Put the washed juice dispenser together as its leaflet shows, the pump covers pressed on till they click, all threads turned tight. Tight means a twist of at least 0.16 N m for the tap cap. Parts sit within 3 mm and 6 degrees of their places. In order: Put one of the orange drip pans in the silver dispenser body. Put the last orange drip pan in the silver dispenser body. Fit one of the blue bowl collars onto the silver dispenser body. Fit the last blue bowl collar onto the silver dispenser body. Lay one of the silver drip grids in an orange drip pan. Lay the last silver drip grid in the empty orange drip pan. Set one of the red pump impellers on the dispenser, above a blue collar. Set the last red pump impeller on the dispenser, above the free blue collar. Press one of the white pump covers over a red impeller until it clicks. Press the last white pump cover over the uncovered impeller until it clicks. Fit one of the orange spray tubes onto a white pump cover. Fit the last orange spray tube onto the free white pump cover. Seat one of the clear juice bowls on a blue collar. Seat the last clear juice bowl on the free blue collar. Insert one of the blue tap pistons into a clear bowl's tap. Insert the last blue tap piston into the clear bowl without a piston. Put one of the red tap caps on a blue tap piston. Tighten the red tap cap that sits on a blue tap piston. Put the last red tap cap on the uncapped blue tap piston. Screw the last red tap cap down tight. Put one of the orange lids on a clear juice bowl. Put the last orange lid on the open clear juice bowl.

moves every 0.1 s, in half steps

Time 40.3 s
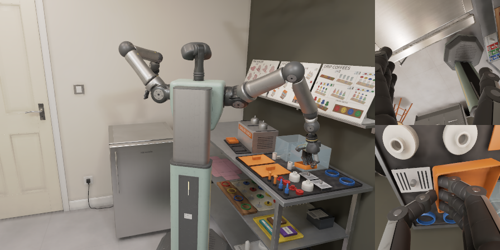C515 R680651593515599505471500596000t500492644i523506646m500506647r477507646e628521566 L442582740500600500597500476126t500576645i523426647m500426647r477426647e408497672

Re518490501 L499464498e500466500
Re520488502 L499462498e500462500
R499500498e522488503 L499458498e500460500
Re521488504 L497458500e500460500
Re520488502 L497458500e502460499
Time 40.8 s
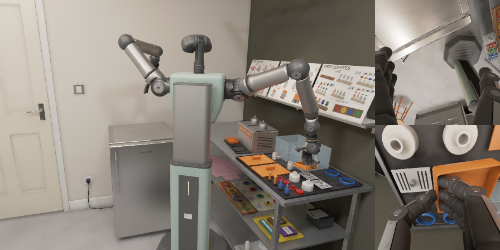C515 R681652593515599505471500596000t500492644i523506646m500506647r477507646e634518567 L442572740500600500597500476126t500576645i523426647m500426647r477426647e408486672

Re518488504 L498456497e502458499
R497498500e519488505 L498454497e502458499
Re521486507 L499454498e502458499
Re519488508 L497454500e502458499
Re519488508 L497460500e500460500
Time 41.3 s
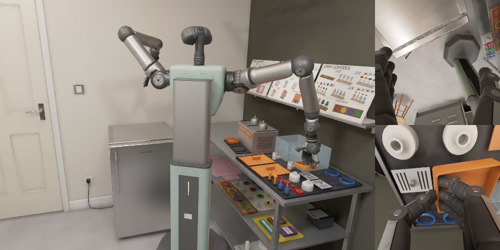C515 R680652593515599505471500596000t500492644i523506646m500506647r477507646e639514568 L442559740500600500597500477126t500576645i523426647m500426647r477426647e408475672

Re519488508 L499462498e500460500
Re517488509 L499460498e500458500
Re519488511 L496460498e500458500
Re518488514 L496462498e498460501
Re518488514 L499466498e497464502
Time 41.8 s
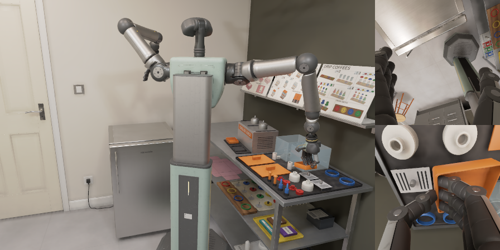C515 R680652593515599505471500596000t500492644i523506646m500506647r477507646e644511571 L442550740500600500597500476126t500576645i523426647m500426647r477426647e408464672

R499496498e516488513 L499468498e497464502
Re514490512 L497470500e497466502
Re512492511 L496474498e498474501
Re510494510 L496480498e500480500
R496496498e506494508 L499482498e500482500
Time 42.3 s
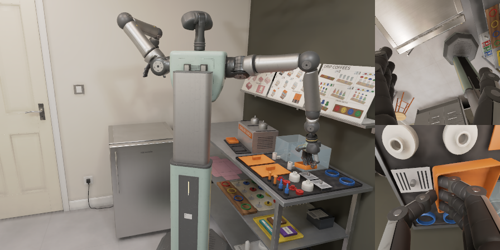C515 R681652593515599505471500596000t500492644i523506646m500506647r477507646e648509575 L442542740500600500597500476126t500576645i523426647m500426647r477426647e408456672

Re505494506 L499484498e500486500
L496490498e500492500
hold
hold
R497496502 L499498498
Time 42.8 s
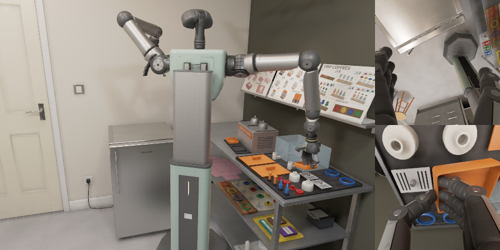C515 R680652593515599505471500596000t500492644i523506646m500506647r477507646e649508576 L442540740500600500597500476126t500576645i523426647m500426647r477426647e408454672

R487494516
R473492534503502500500
R454492557
R438492573504504502500
R429494582504504502500e505510506
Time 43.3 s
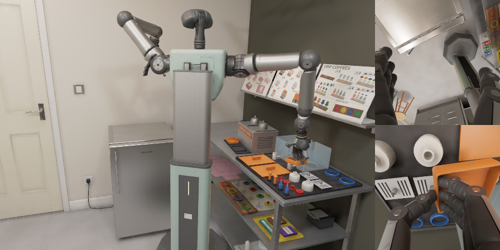C515 R669650607515599507474497596000t500492644i523506646m500506647r477507646e650508576 L442540740499600500597500476126t500576645i523426647m500426647r477426647e408453672

R428496580504502502500e510514513
R428498583506502501500e525508539
R425500580507504502500e536510561
R424506578505504503500t500523487i500485492m500481490r500485492e538516570
R421506581505504503500
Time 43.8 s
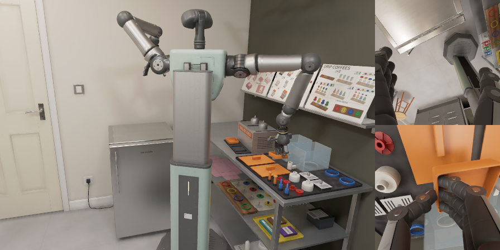C515 R652651628514599511476493597000t500492644i523506646m500506647r477507646e657511588 L442540740500600500597500476126t500576645i523426647m500426647r477426647e408453672

R423506579504504502500
R426504577506502501500
R423506577506502501500
R426506577504504502500
R429506582504504502500
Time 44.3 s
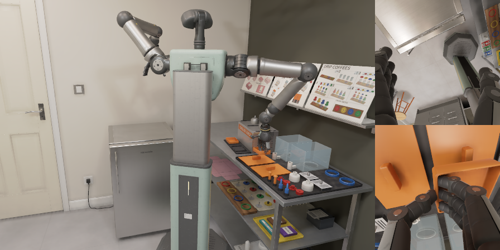C515 R629653652513598515480488597000t500492644i523506646m500506647r477506646e663524606 L442540740500600500597500476126t500576645i523426647m500426647r477426647e408454672

R430506586506502501500
R436506589506502501500
R443504589504504502500e495546606
R447502591504504502500e487540610
R451502595506502501500e479536609
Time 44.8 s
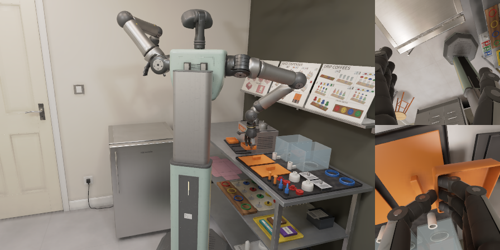C515 R613655678512597519482483597000t500492644i523506646m500506647r477506646e662538633 L442540740499600500597500476126t500576645i523426647m500426647r477426647e408453672

R456502596506502501500
R463502601504504502500
R469500596504504502500
R477498584
R486500562
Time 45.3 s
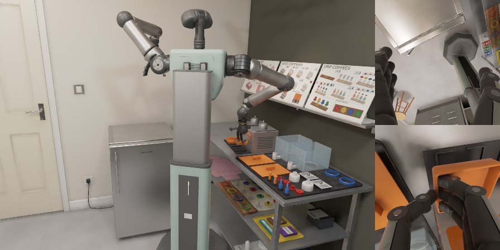C515 R605656702512597522485480597000t500492644i523506646m500506647r477506646e654545656 L442540740500600500597500476126t500576645i523426647m500426647r477426647e407453672

R492500542
R498498520503500500500
hold
hold
hold
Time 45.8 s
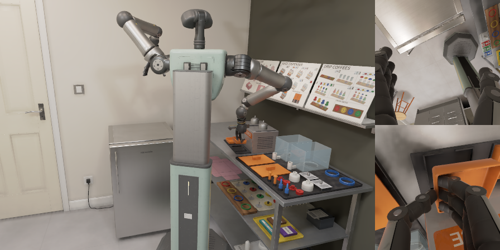C515 R604656707511597523485479597000t500492644i523506646m500506647r477506646e653545659 L442540740500600500597500476126t500576645i523426647m500426647r477426647e407453672

hold
hold
hold
hold
R502498496
hold
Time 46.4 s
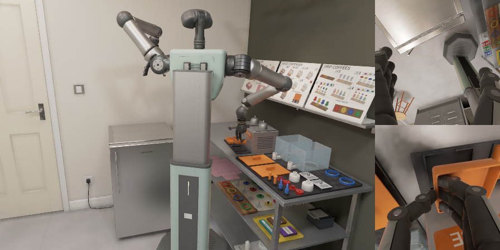C515 R604656707511597523485479597000t500492644i523506646m500506647r477506646e653545659 L442540740500600500597500476126t500576645i523426647m500426647r477426647e407453672

hold
hold
R499514498498498497500e491504517
R499528498495498497500
R499536498496498498500
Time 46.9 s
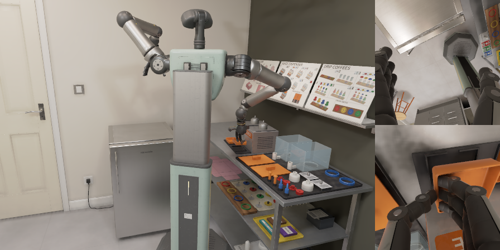C515 R604658707512597522484481597000t500492644i523506646m500506647r477506646e651547662 L442540740500600500597500476126t500576645i523426647m500426647r477426647e407453672

R500536497497498500500
R500532497499498498500
R500524497
R500514497
hold
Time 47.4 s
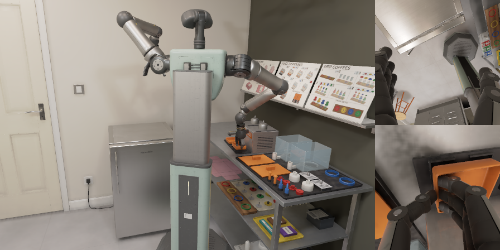C515 R604667707513597520482483597000t500492644i523506646m500506647r477506646e649551663 L442540740500600500597500476126t500576645i523426647m500426647r477426647e407453672

hold
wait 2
R499498498
R499502498501500502500
R498506497
R500508497
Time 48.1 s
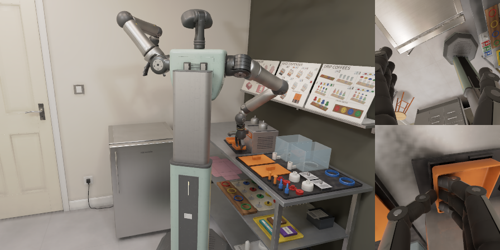C515 R604667707513597520483482597000t500492644i523506646m500506647r477506646e649551662 L442540740500600500597500476126t500576645i523426647m500426647r477426647e407453672

R500508497
R500510497
R500510497
hold
hold
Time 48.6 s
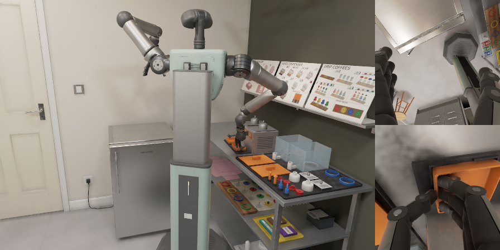C515 R604670707513597520482482597000t500492644i523506646m500506647r477506646e648552662 L442540740500600500597500476126t500576645i523426647m500426647r477426647e407453672

Rt500520490i500487493m500483491r500488494
Rt500508497i500494498m500493497r500495498
Rt500499500i500501500m500501500r500501500
hold
Rm500501500
Rt500500499i500501500r500501500
Rt500498500i500502500m500502500r500502500
Rt500493500i500507500m500507500r500506500
Rt500491500i500507500m500509499r500507500
Rt500493500m500506499
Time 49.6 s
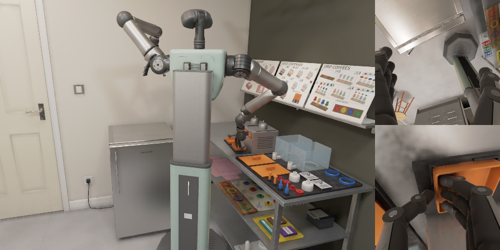C515 R604670707513597520483482597012t500484644i523514647m500514647r477513646e648552662 L442540740500600500597500476126t500576645i523426647m500426647r477426647e407453672

Rt500497500r500503500
hold
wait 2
R500488500
R500478500
R500476497e505484503
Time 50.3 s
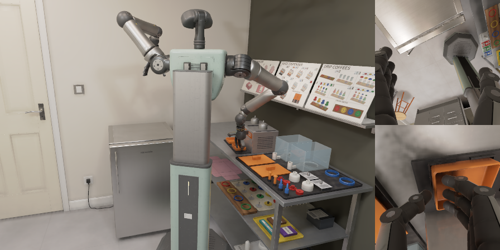C515 R604668707513597520483482597016t500482644i523515647m500515646r477515646e649551662 L442540740500600500597500476126t500576645i523426647m500426647r477426647e407453672

R500478497
hold
R500496497
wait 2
Rt500500501i500501500r500501501
Rt500492504i500513503m500508503r500512503
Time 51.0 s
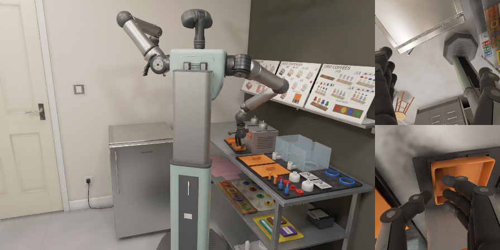C515 R604665707513597520483482597016t500482645i523516647m500516646r477516647e649549662 L442540740500600500597500476126t500576645i523426647m500426647r477426647e407453672

Rt500476506i500536505m500527505r500540505
Rt500458504i500564496m500545503r500566495
Rt500452499i500565487m500549498r500573482
Rt500462496i500556477m500537495r500552479
hold
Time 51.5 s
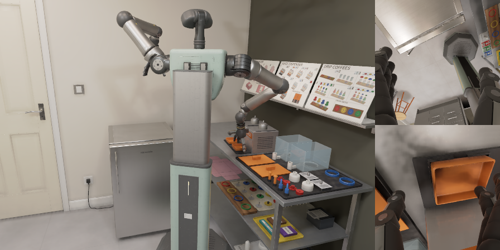C515 R604665707513597520483482597118t500434648i523592637m500569648r477596635e649549662 L442540740500600500597500476126t500576645i523426647m500426647r477426647e407453672

Rt500487495i500516489r500511491
Rt500493497i500506495r500507494
R500496497500498500500t500497498m500499500r500505495
R503486490499492498500t500502499m500495500
R507474479499486496500t500507500m500492500
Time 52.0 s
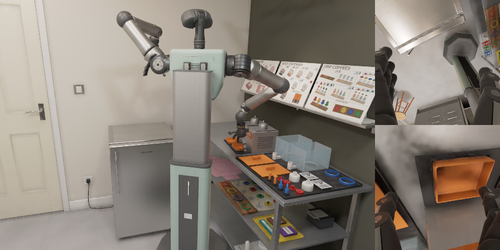C515 R604663706513597520479483596124t500428645i523602629m500570647r477601630e650549662 L442540740500600500597500476126t500576645i523426647m500426647r477426647e407453672

R515468458498476494500t500510500m500490500
R521468437497468492500t500511499m500489499
R526476426495466491500t500509499m500489499r500501500
R526480423494464489500t500507499m500490499
R527482422494464489500t500506500m500496500e526472446
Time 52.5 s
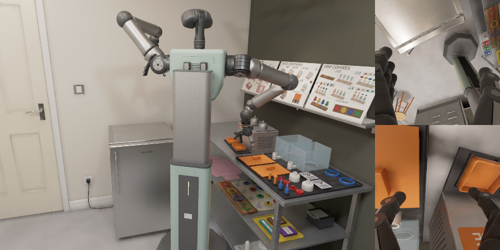C515 R610657690514597520452489587097t500440645i523602629m500555646r477603628e657542650 L442540740500600500597500476126t500576645i523426647m500426647r477426647e407453672

R526484423495464491500t500506500m500495500e526468439
R524484425495464491500t500503500m500498500
R526484423494464489500t500503501i500498502m500485500r500498501
R526484420494464489500t500498500i500501500m500498500r500499500e512478406
R526484420495464491500t500501500e509472393
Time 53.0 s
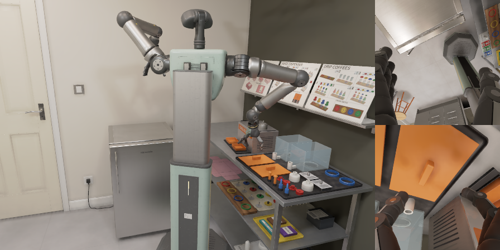C515 R617652670516597520425499566083t500444645i523602630m500545646r477601630e663534629 L442540740500600500597500476126t500576645i523426647m500426647r477426647e408453672

R529484421494464489500t500503500m500500501e504466399
R527484422496464488500m500503500r500501500
R526484423494464489500t500503500
R526484423494462489500
R526484423495462491500
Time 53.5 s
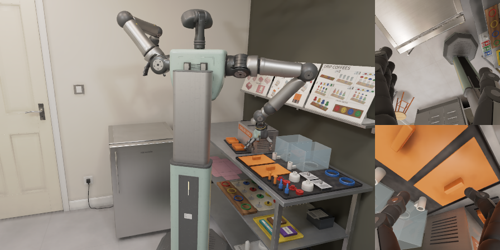C515 R625648646518596520406511534085t500447645i523601630m500550647r477603629e662524605 L442540740500600500597500476126t500576645i523426647m500426647r477426647e408453672

R526484423495464491500e490452455 Le500500500
R526484423494464489500
R526484423493464488500
R527484425494464489500r500500499e492460483
R527484422493464491500e494460492
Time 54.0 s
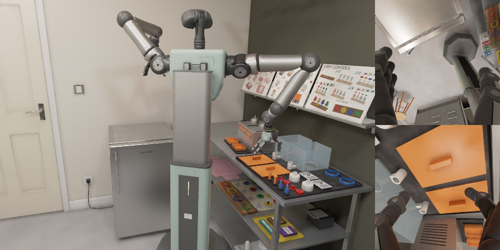C515 R633644625520596520402521500085t500447645i523601630m500550646r477601630e659511595 L442540740500600500597500476126t500576645i523426647m500426647r477426647e408453672

R526484420491464489500r500501499e496468498
R525484422493464488500r500504496e498476501
R526484420494464489500r500504496e502484512 L498500497
R527486422493464491500e502488512
R527488425491464489500r500502498e503494510
